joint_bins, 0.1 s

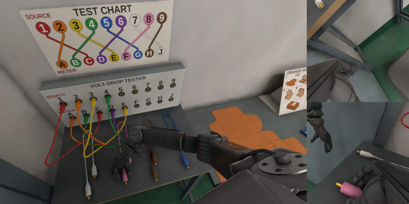R joints 31 22 -62 75 85 -63 -43, 367 -7 876, -45 7 -89, 15 99 0, 29, tips 12 18 104, 20 60 105, 5 59 105, -8 34 55, -18 33 50. L joints -52 5 0 114 0 -46 0, 123 223 792, -34 6 -94, -94 4 34, 81, tips 13 10 103, 18 -89 104, 3 -90 105, -11 -90 102, -24 -88 86. Torso joints 904. Base. Head -26 47. Camera 123 -34 1574, 61 -30 -73, -43 -90 0

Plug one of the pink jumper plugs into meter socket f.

128 128 128 128 128 128 128 47 128 129 128 128 127 128 128 128 128 128 128 128 128 128 128 128 128 128 128 128 128 128 255 128 128 128 128 128 128 128 128 128 128 128 128 128 128 128 128 128 128 128 128 128
